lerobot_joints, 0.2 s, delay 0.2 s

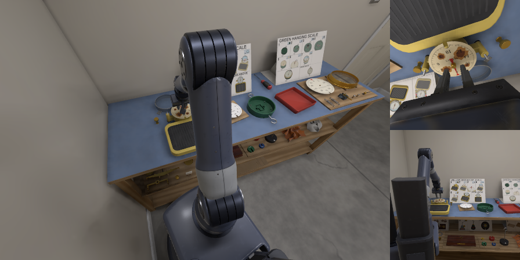R joints 15 34 92 2 30 -6, 567 -131 101, 39 -9 -92, 19 98 -2, 28. Torso joints 476. Base. Camera 6 115 675, 53 -31 -79, -51 -86 0
{"j1.pos": 14.8, "j2.pos": 34.3, "j3.pos": 92.0, "j4.pos": 1.6, "j5.pos": 30.0, "j6.pos": -5.5, "grip.pos": 25, "t1.pos": 476.2, "forward.pos": 0.0, "left.pos": 0.0, "turn_left.pos": 0.0}

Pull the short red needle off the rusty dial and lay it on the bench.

{"j1.pos": 15.0, "j2.pos": 36.8, "j3.pos": 92.8, "j4.pos": 1.5, "j5.pos": 26.7, "j6.pos": -5.2, "grip.pos": 25, "t1.pos": 476.3, "forward.pos": 0.0, "left.pos": 0.0, "turn_left.pos": 0.0}
